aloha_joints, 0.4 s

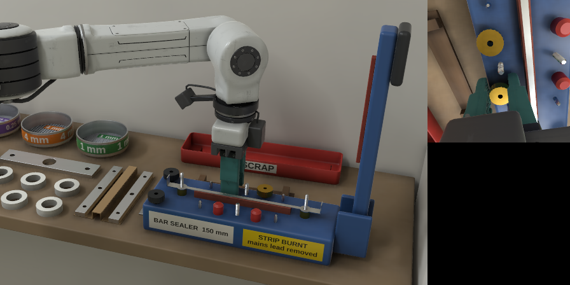R joints 3 82 86 65 -81 -90 33, 795 -371 64, 0 0 -100, -98 18 0, 24. Torso joints 304. Camera -92 -416 618, 88 8 -48, 10 -99 3
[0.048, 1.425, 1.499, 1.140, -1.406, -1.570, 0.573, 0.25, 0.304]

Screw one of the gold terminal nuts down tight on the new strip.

[0.040, 1.454, 1.469, 1.159, -1.421, -1.613, 0.496, 0.00, 0.304]
